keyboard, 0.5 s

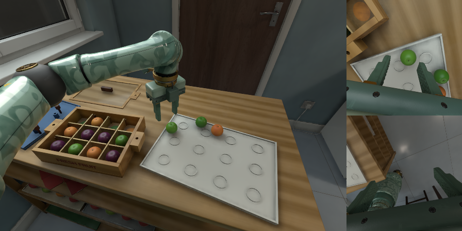R 530 153 125, 0 100 0, 90 0 -44, 110. L -22 363 426, -1 100 0, 83 1 55, 53. Base. Head 26 41. Camera 456, 0 66 75, 100 0 0

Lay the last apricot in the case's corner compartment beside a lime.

L> d115 f5 s9
